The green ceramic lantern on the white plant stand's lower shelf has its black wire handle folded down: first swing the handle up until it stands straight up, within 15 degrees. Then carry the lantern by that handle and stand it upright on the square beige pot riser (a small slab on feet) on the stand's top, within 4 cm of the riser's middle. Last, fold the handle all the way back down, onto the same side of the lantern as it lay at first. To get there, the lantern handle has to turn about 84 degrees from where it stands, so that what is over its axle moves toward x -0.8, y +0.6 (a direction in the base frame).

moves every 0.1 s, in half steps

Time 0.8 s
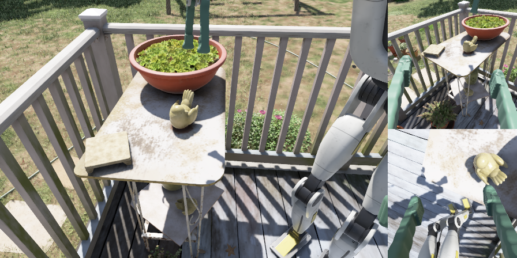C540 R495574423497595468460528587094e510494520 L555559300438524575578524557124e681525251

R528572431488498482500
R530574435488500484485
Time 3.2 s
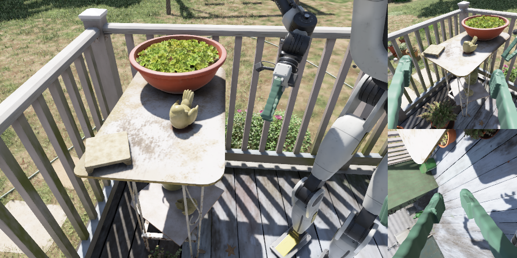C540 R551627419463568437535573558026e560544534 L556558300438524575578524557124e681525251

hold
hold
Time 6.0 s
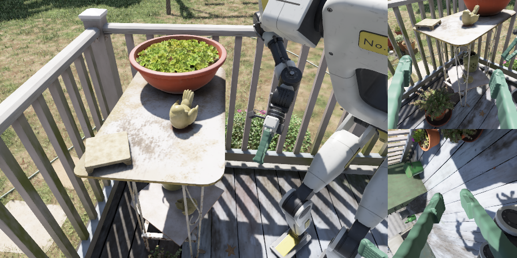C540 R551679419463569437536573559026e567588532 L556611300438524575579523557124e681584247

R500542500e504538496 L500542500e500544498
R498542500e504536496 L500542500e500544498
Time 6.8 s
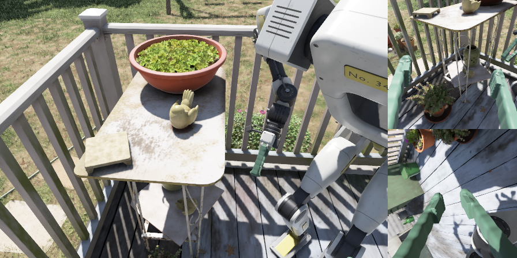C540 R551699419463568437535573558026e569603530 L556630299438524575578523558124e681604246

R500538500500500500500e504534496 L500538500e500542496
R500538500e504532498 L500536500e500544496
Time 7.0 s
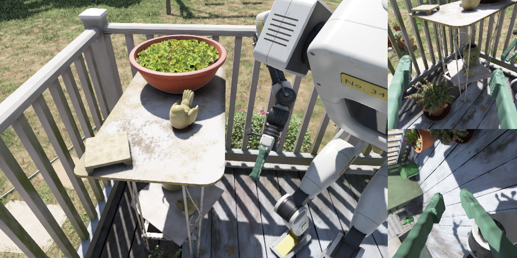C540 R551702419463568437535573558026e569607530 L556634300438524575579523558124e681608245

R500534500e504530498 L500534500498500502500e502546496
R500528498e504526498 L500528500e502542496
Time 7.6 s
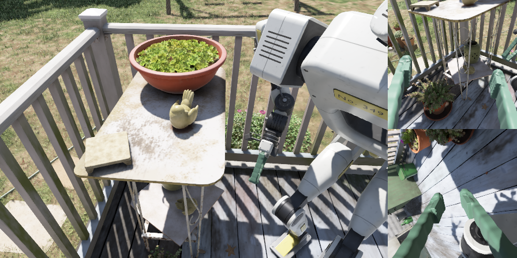C540 R551708419463568437535573558026e571613530 L556640300438524575578524557124e681618244

R498502500
hold
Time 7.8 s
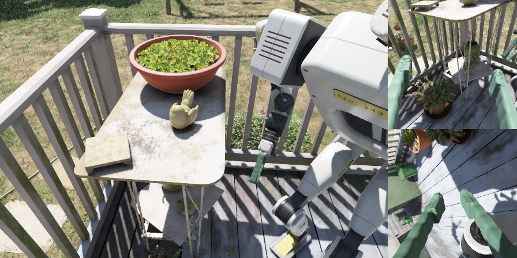C540 R551708419463568437535573558026e571613530 L556640300438524575578524557124e681618244

hold
R484510512502508504500
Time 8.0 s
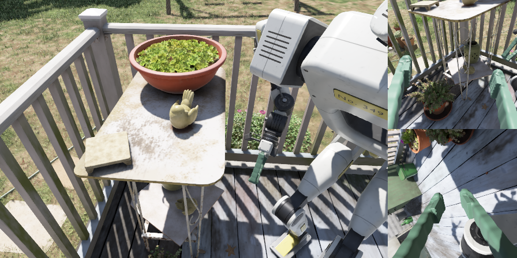C540 R550709419462568437536573558026e571613530 L556640300438524575578524557124e681618244

R467518527506518506500
R453522537508524506500
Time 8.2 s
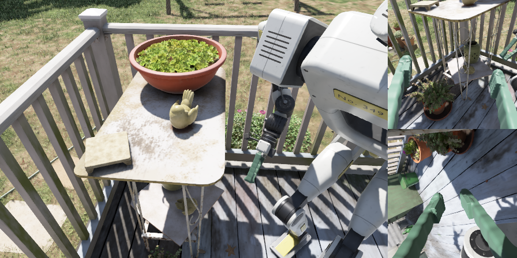C540 R546711423456569442538573557026e574614529 L556640300438524575578524557124e681618244

R441526544510530508500
R433528548510532510500
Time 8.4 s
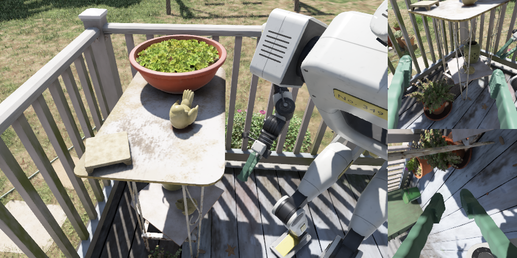C540 R539714428447569451543572555026e578616528 L556640300438524575578524557124e681618244

R433524548512532510500
R431522548512534510500
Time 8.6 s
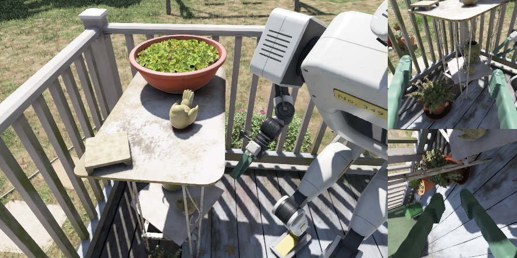C540 R531716433439569460547571553026e583619525 L556640300438524575578524557124e681618244

R429520548510534510500
R427520548510532508500
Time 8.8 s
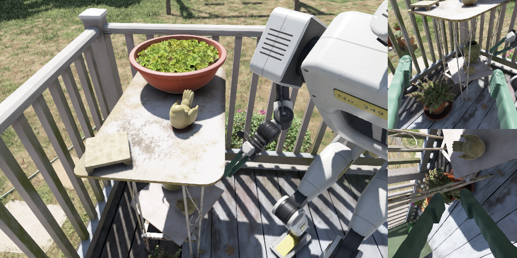C540 R523719438433568471550571549026e587623522 L556640300438524575578524557124e681618244

R423518548512534506500
R419518548512534506500
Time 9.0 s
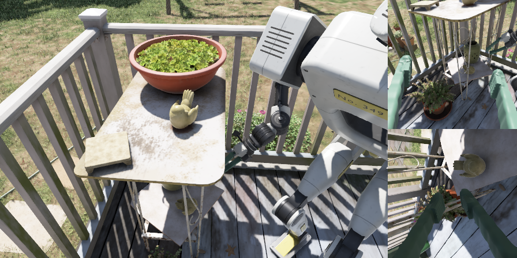C540 R515721443428567483555570545026e589628519 L556640300438524575578524557124e681618244

R417516548510534506500e503556460
R413514548508534506500e493558458
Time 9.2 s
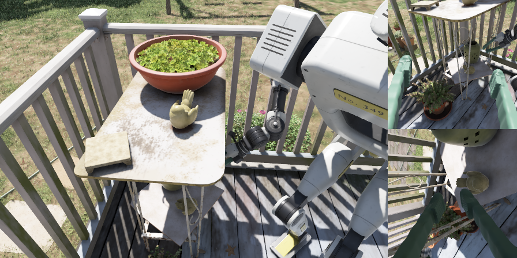C540 R508722447426567491558570542026e590634515 L556640300438524575578524557124e681618244

R409512549508534504500e485558458
R409510551508532502500
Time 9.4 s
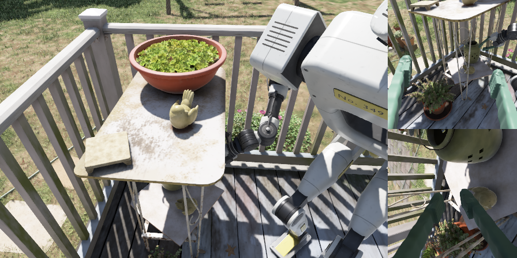C540 R495724454424565505563570535026e588640510 L556640300438524575578524557124e681618244

R409508551506532500500
R409504551504532500500
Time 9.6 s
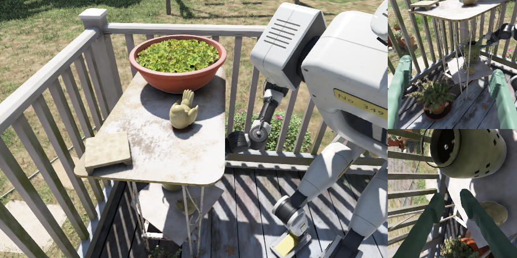C540 R485724460426565515566569528026e584645506 L556640300438524575578524557124e681618244

R409502551502530498500
R411498551500528498500
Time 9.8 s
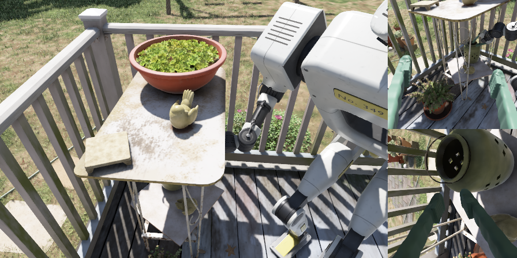C540 R477725464427565522569569523026e579650503 L556640300438524575578524557124e681618244

R411494551500526498500
R419492548498524496500
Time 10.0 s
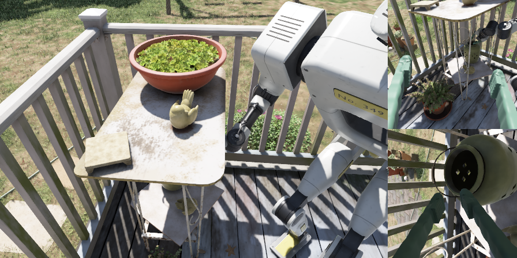C540 R465724471431566530572568514026e573653501 L556640300438524575578524557124e681618244

R429492542498520496500
R449494531498514498500
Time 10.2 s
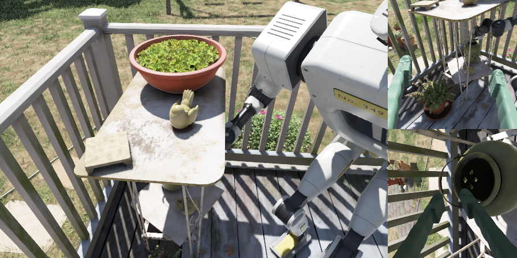C540 R458723475434567534573568508026e568654499 L556640300438524575578524557124e681618244

R467496521500510500500
R484496510
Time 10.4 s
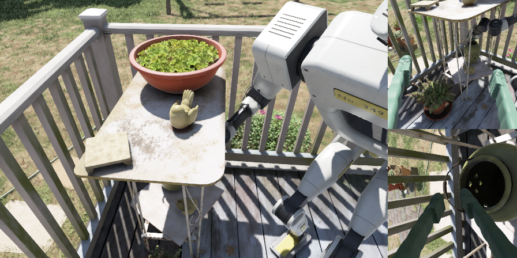C540 R455723477436567536574568506026e565655498 L556640300438524575578524557124e681618244

hold
R500500500
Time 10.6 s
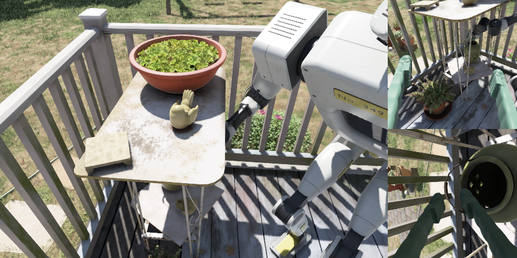C540 R455723477436567536574567506026e564655498 L556640300438524575578524557124e681618244

hold
R496500500500500498500
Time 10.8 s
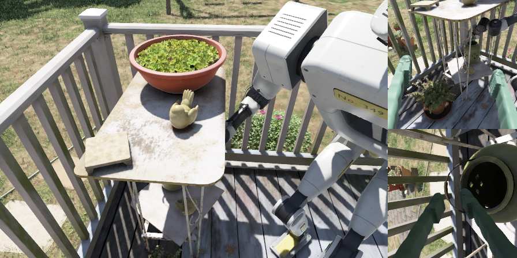C540 R455723477436567536574567506026e564655498 L556640300438524575578524557124e681618244

R478502499498498494500
R458504501496496488500
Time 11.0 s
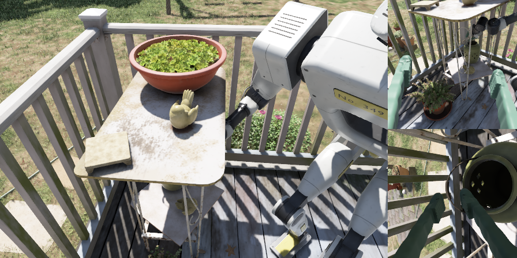C540 R453723477437569536575566506026e563655498 L556640300438524575578524557124e681618244

R446510504494494484500e489524466
R442518506493494482500e488536446
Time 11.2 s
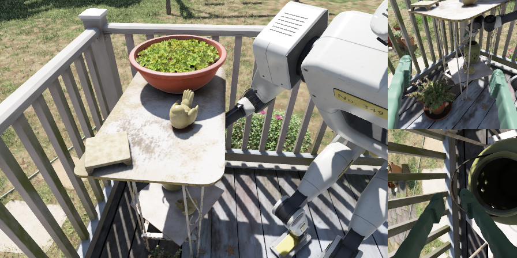C540 R445724478441574533580560506026e562658495 L556640300438524575578524557124e681618244

R452534505494496484500e480534445
R466546505494498488500e477528453 L500500500
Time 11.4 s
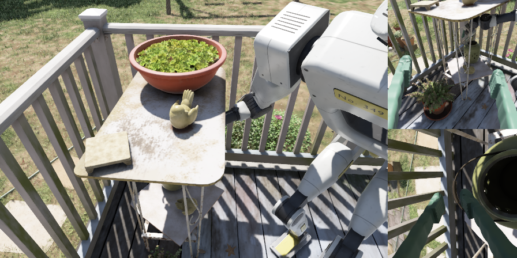C540 R441727478444577531582557506026e559661489 L556640300438524575578524557124e681618244

R476546505494498492500
R478538507496498494500
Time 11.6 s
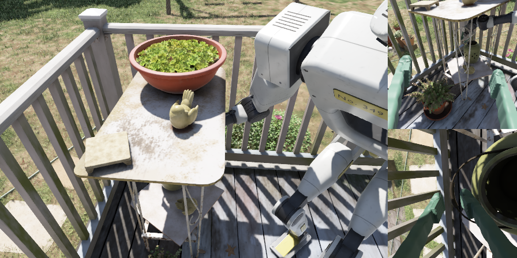C540 R438733479447580529584554505026e557664485 L556640300438524575578524557124e681618244

R480534509498500494500
R482530509498500496500
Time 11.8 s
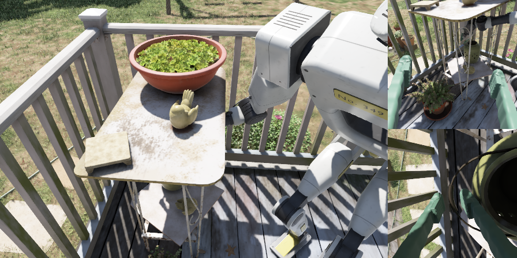C540 R436736480449581528585552505026e554665482 L556640300438524575578524557124e681618244

R484524508498498496500
R488520506
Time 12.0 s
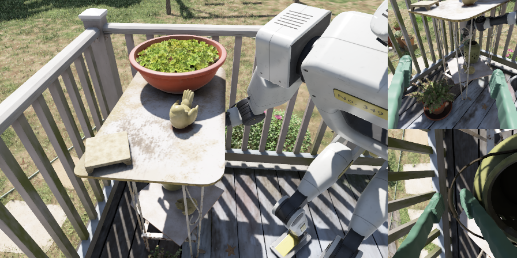C540 R434740481450582527586551505026e552665481 L556640300438524575578524557124e681618244

R492512504
hold
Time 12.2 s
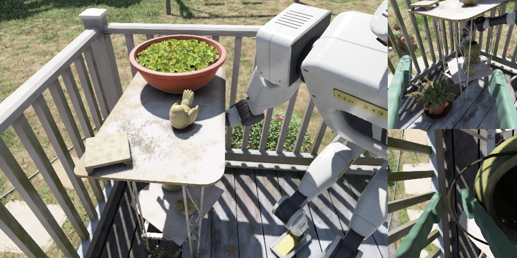C540 R433741481450582527586551505026e551665481 L556640300438524575578524557124e681618244

hold
R500498500500500500474
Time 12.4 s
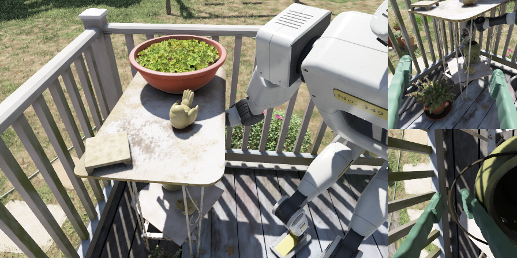C540 R433741481450582527586551505026e551665481 L556640300438524575578524557124e681618244

hold
hold
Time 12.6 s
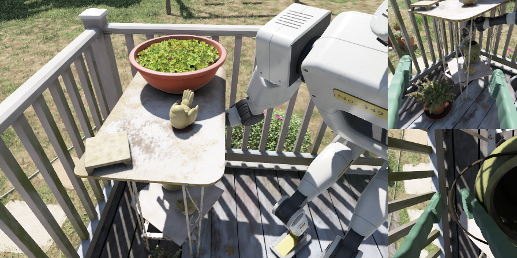C540 R433741481450582527586551505023e551665481 L556640300438524575578524557124e681618244

hold
hold
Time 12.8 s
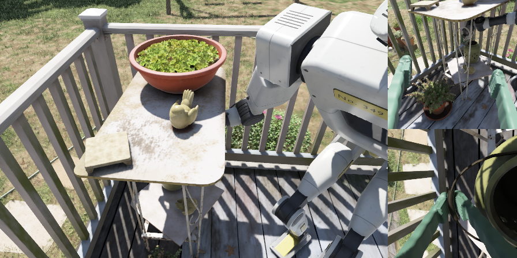C540 R433741481450582527586551505000e551665481 L556640300438524575578524557124e681618244

hold
hold
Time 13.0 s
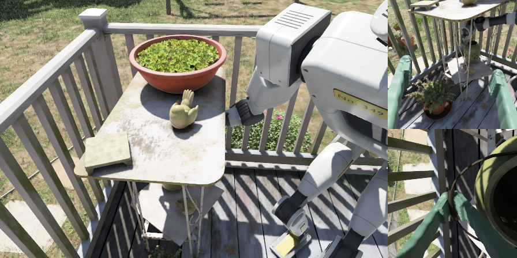C540 R433741481450582527586551505000e551665481 L556640300438524575578524557124e681618244

hold
R502484500504502506500
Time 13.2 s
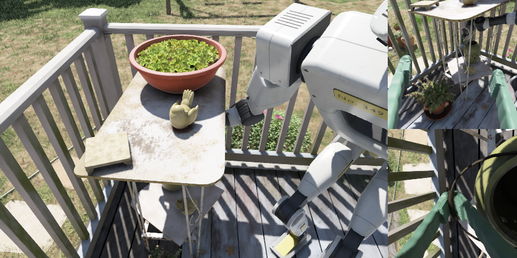C540 R433741481450582527586551505000e551665481 L556640300438524575578524557124e681618244

R504466502506504514500
R508452504507506520500
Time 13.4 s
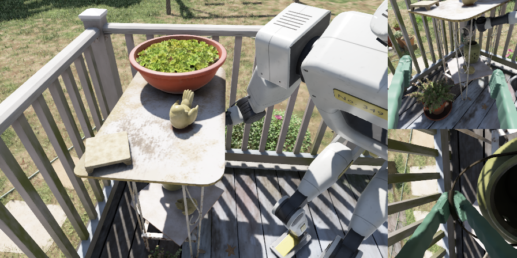C540 R434737481447579530584555505000e553664483 L556640300438524575578524557124e681618244

R514448502507506524500e531484533
R522450501507506524500
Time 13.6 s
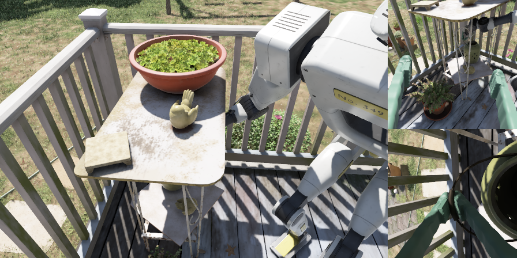C540 R436730482439572533577563504000e556662487 L556640300438524575578524557124e681618244

R530452503507506524500
R534456505507506526500
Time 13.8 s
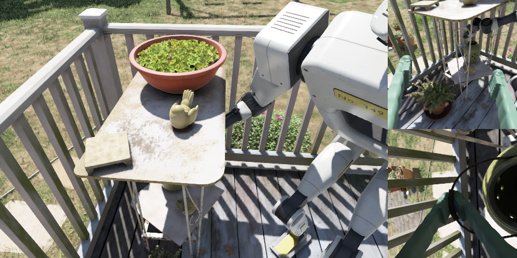C540 R440725482434565536571570504000e559660491 L556640300438524575578524557124e681618244

R538460503505506526500
R544466503505508526500
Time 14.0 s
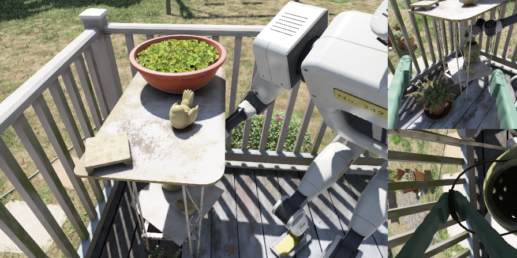C540 R444721482428558539564577504000e563659493 L556640300438524575578524557124e681618244

R548470505505508526500
R548478507505506526500
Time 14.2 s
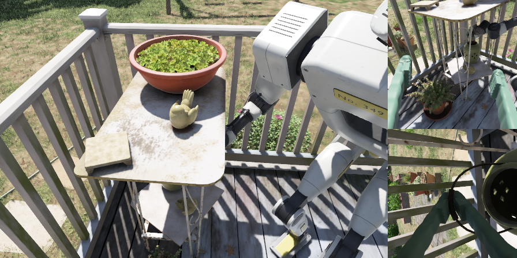C540 R450718483424551541557582503000e567659493 L556640300438524575578524557124e681618244

R544484505503506524500
R536490505503506518500
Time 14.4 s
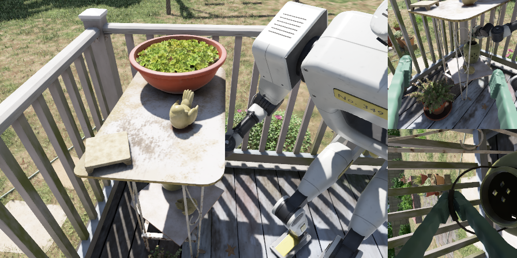C540 R455716483421544543550587503000e572659492 L556640300438524575578524557124e681618244

R524492503502504512500
R510494502500502506500
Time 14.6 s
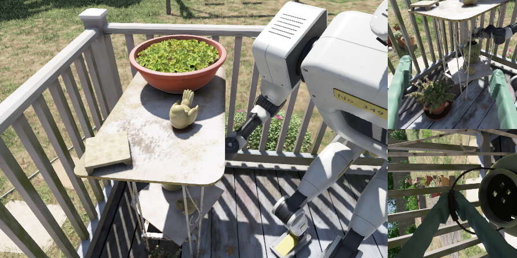C540 R456716483420541544547588503000e575660490 L556640300438524575578524557124e681618244

hold
R500496500
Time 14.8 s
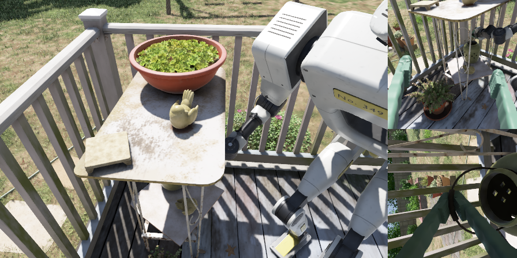C540 R457716484420541544546589502000e575660490 L556640300438524575578524557124e681618244

hold
hold
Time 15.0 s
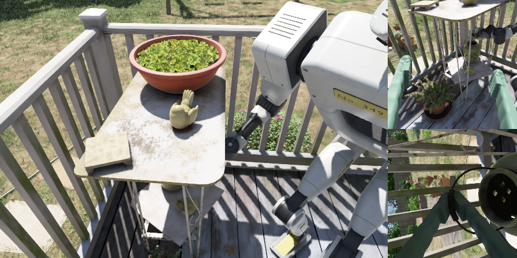C540 R457716484420541544546589502000e575660490 L556640300438524575578524557124e681618244

R502492500
R502488500500500502500
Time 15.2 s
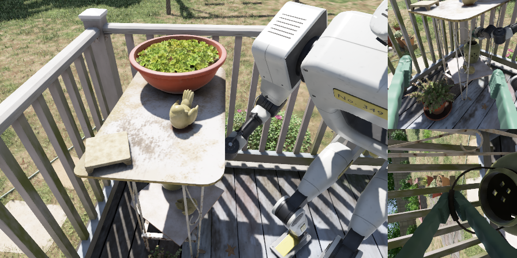C540 R457716484420541544546589502000e575660490 L556640300438524575578524557124e681618244

R502480500498502502500
R508474500496502502500
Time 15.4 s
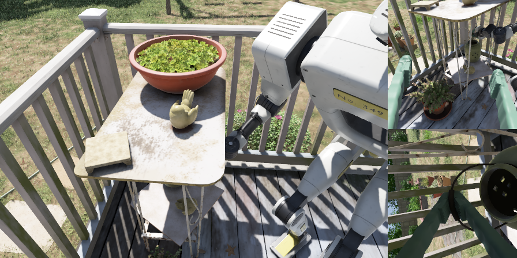C540 R457714484420541544545589500000e576660490 L556640300438524575578524557124e681618244

R514468500496502504500
R522462497496502506500
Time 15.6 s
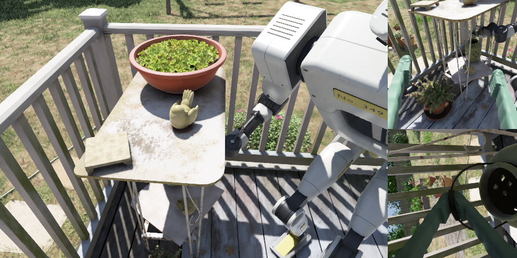C540 R459711484420540544544590498000e577659491 L556640300438524575578524557124e681618244

R530454495494500506500
R540452497494498508500
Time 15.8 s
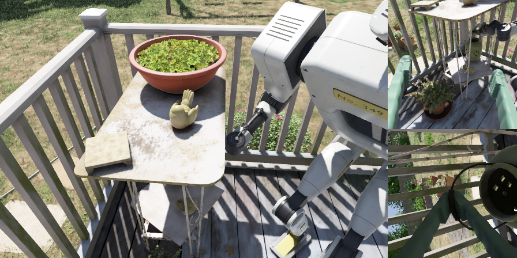C540 R462706483419539543542591496000e581657493 L555640300438524575578524557124e681618244

R550448495494494508500
R558446490494490506500
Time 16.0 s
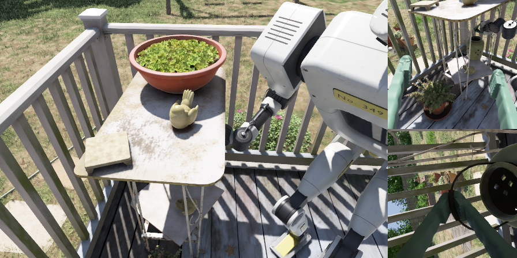C540 R468701482416538539539592495000e586654496 L555640300438524575578524557124e681618244

R566448486494488506500
R574454482494484506500
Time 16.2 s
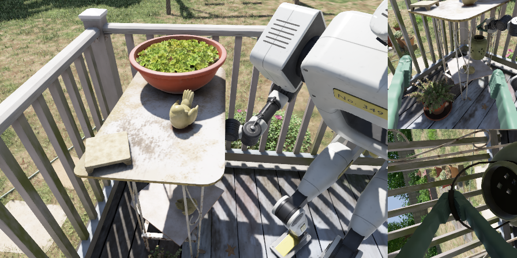C540 R476696481414537534538592495000e593648501 L556640300438524575578524557124e681618244

R579460478496480502500
R583466476498476500500
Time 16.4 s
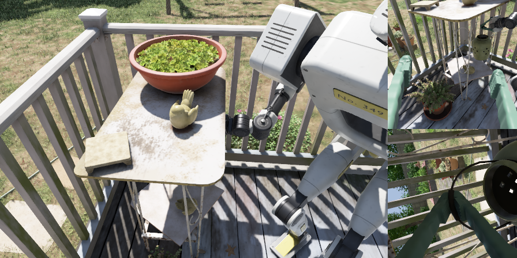C540 R484692478411537526538592496000e599639506 L556640300438524575578524557124e681618244

R583474472498474498500e540404555
R581482470498470494500
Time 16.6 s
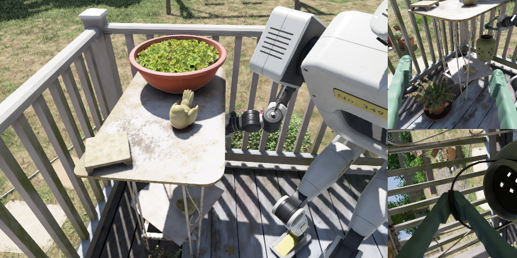C540 R494689475409539517539592500000e604629512 L556640300438524575578524557124e681618244

R579492468500468492500
R577500466500468490500
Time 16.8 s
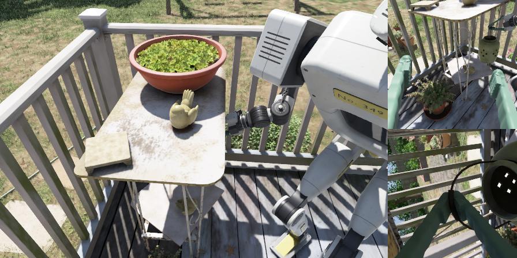C540 R502689472409542506542591505000e606618517 L556640300438524575578524557124e681618244

R573504466502468488500
R569508466502466486500
